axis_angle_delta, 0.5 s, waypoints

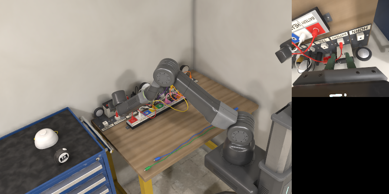R 734 291 110, 59 -16 -79, 26 97 0, 32. Base. Camera -547 873 1205, 68 -42 -59, -58 -81 -9

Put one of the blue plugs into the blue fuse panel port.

position: -9.7 0.1 8.6; rotation: 0.31 0.65 -0.69 30.0
base: 0.0 0.0 0.0
